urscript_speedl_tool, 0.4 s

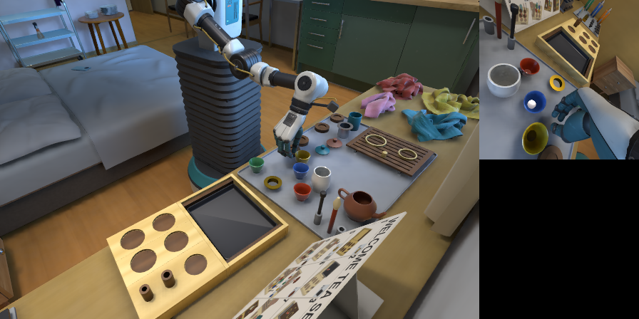R 150 562 718, 12 99 11, -76 16 -63, 8, tips 15 35 125, 24 58 126, 6 58 125, -10 40 66, -21 39 60. Base. Camera 631, -3 63 77, 100 4 0

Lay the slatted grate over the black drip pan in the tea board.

speedl(in_tool([0.001, -0.003, 0.000, 0.00, 0.00, 0.00]), a=5)
rq_move(234)
set_thumb([0.000, 0.000, 0.000])
set_index([0.000, 0.000, 0.000])
set_middle([0.000, 0.000, 0.000])
set_ring([0.000, 0.000, 0.000])
set_little([0.000, 0.000, 0.000])
set_base([0.110, 0.099, 0.004])
